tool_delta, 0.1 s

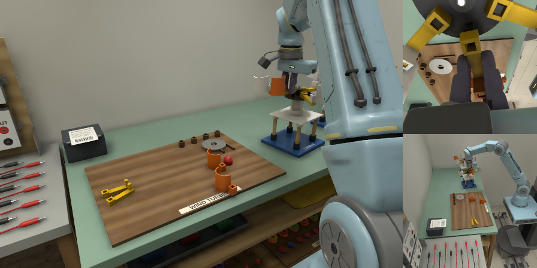R 250 213 776, 0 100 -1, 62 -1 -78, 13. Base. Camera 417, -1 42 91, 100 3 0

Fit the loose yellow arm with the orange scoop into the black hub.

R505500498500500504494 B500500500
